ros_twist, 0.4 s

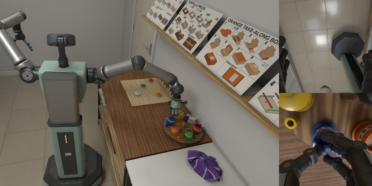R -153 -801 115, -8 0 -100, -99 -10 8, 12, tips 0 -12 144, 23 3 145, 0 18 147, -23 1 145. L 489 412 320, 0 0 -100, 0 -100 0, 126, tips 0 76 145, 23 -74 147, 0 -74 147, -23 -74 147. Base. Camera -1219 -259 1104, 79 -19 -58, -15 -98 12

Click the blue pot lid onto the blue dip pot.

right_twist: {linear: {x: 0.001, y: 0.000, z: 0.006}, angular: {x: 0.00, y: 0.00, z: 0.00}}
right_gripper: {position: 0.000}
right_thumb: {thumb_x: 0.000, thumb_y: 0.000, thumb_z: 0.000}
right_index: {index_x: 0.000, index_y: 0.000, index_z: 0.000}
right_middle: {middle_x: 0.000, middle_y: 0.000, middle_z: 0.000}
right_ring: {ring_x: 0.000, ring_y: 0.000, ring_z: 0.000}
left_twist: {linear: {x: 0.000, y: 0.001, z: -0.001}, angular: {x: 0.00, y: 0.00, z: 0.00}}
left_gripper: {position: 0.126}
left_thumb: {thumb_x: 0.000, thumb_y: 0.000, thumb_z: 0.000}
left_index: {index_x: 0.000, index_y: 0.000, index_z: 0.000}
left_middle: {middle_x: 0.000, middle_y: 0.000, middle_z: 0.000}
left_ring: {ring_x: 0.000, ring_y: 0.000, ring_z: 0.000}
cmd_vel: {linear: {x: 0.000, y: 0.000}, angular: {z: 0.000}}
